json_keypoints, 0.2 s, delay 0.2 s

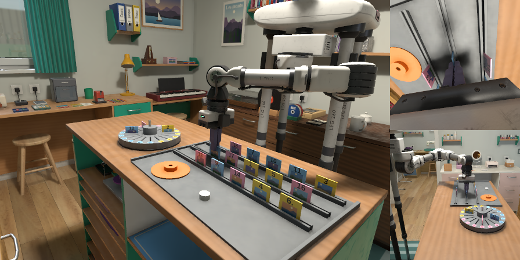R 656 -80 53, 1 -1 -100, -97 24 -1, 2. Base. Camera 1288 346 336, -74 -60 -29, -63 77 2
{"arm": {"points": [654.9, -79.0, 172.8, 666.1, -82.6, 52.9, 645.0, -77.3, 52.7]}, "base": [0.0, 0.0, 0.000]}

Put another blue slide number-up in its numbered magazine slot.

{"arm": {"points": [654.6, -79.0, 184.5, 665.2, -82.3, 64.6, 645.8, -77.5, 64.4]}, "base": [0.0, 0.1, 0.000]}
